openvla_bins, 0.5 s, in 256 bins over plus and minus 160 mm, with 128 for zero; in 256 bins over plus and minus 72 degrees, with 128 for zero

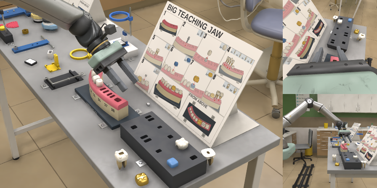R -37 -32 1253, 63 78 -1, -56 45 -70, 45. Camera 809, 0 -83 -56

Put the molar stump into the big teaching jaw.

185 168 79 129 97 111 105
